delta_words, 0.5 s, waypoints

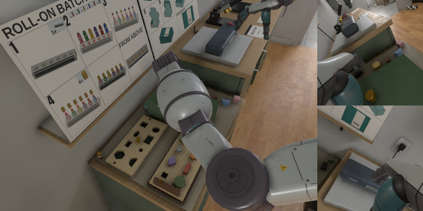R 427 500 989, -3 100 2, -78 -4 63, 119, tips 21 -14 152, 30 130 154, 6 130 155. L 95 659 717, 0 100 0, -48 0 -88, 119, tips 21 40 134, 30 -155 135, 6 -155 137. Camera 783, -1 70 71, 100 2 0

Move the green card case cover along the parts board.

R right 0t500500500i500500500m500500500 L down 34 near 1 tipaway 0t500493506i500511509m500511509
